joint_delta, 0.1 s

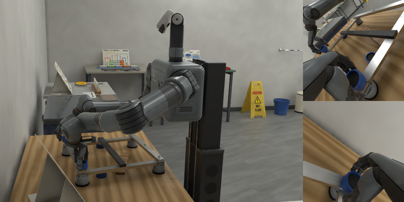R joints -5 44 -8 112 25 -63 29, 523 -382 97, -1 -1 -100, 99 -11 -1, 58, tips 17 9 124, 27 84 124, 6 84 125, -16 84 121. L joints 62 47 -78 104 98 -48 -47, 468 -5 97, 1 0 -100, 25 97 1, 58, tips 16 -10 123, 27 -84 124, 6 -84 125, -16 -84 121. Torso joints 733. Base. Camera 545 1445 712, -25 -94 -22, -97 25 3

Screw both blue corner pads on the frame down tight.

R512602506471769582216501t500499500i501500500m500500500r500500500 L478550457588273613840501t500500500i500500500m500500500r500500500 B500500500
